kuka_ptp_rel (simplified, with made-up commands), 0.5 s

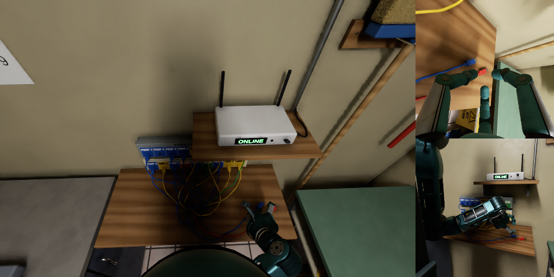R joints 60 -10 124 46 -98 32, 368 -235 984, 67 -44 -59, -26 -89 37, 32, tips 0 -24 152, 21 12 152, -21 12 153. Torso joints 779. Base. Camera 110 -2 1678, 68 -2 -73, -3 -100 0

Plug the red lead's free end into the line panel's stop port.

PTP_REL {A1 -0.05, A2 4.73, A3 -9.73, A4 -2.92, A5 2.21, A6 1.72}
GRIP(32.4)
